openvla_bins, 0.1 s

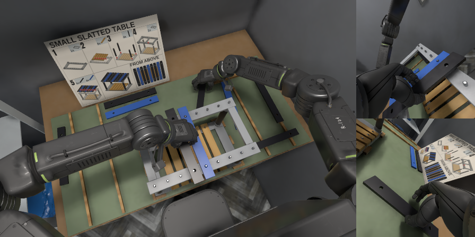R 109 -135 915, -2 38 92, -99 -14 4, 40, tips 12 13 105, 20 66 105, 5 66 106, -8 34 56, -18 32 50. L 18 74 609, -1 40 92, -94 32 -15, 25, tips 13 -19 105, 19 -56 106, 5 -56 105, -8 -36 47, -19 -35 43. Base. Camera 847, 2 -38 -92

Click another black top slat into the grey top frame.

128 129 133 128 128 128 129 128 128 128 128 128 128 128 128 128 128 128 128 128 128 128 128 128 129 128 128 128 32 128 128 128 128 128 128 128 128 128 128 128 128 128 128 128 128 128 128
